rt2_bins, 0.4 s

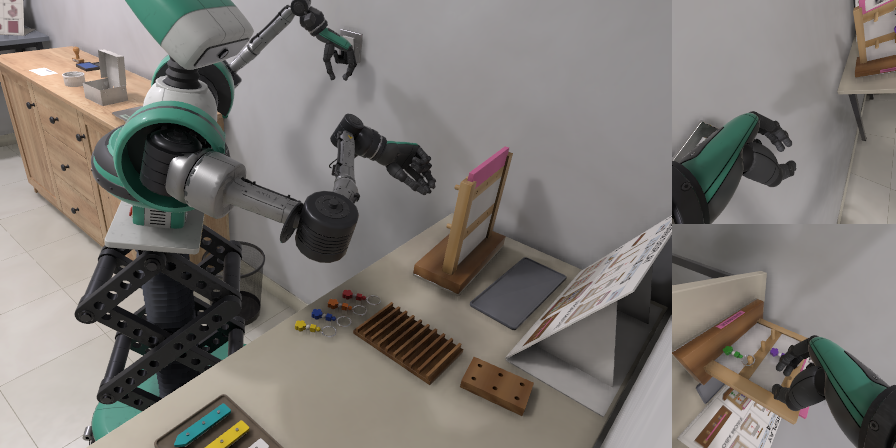R 578 -74 215, 61 -65 -45, 68 72 -13, 19, tips 15 30 124, 23 64 125, 7 64 125, -10 40 66, -21 39 60. L 445 424 331, 6 -2 -100, -100 5 -6, 21, tips 15 -29 124, 24 -65 125, 7 -65 125, -10 -40 66, -22 -39 59. Base. Camera 192 -1067 738, 16 84 -52, 99 -14 6

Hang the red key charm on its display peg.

0 61 86 122 169 206 137 203 128 128 128 128 128 128 128 128 128 128 128 128 128 128 128 128 128 128 128 128 128 200 128 128 128 128 128 128 128 128 128 128 128 128 128 128 128 128 128 128
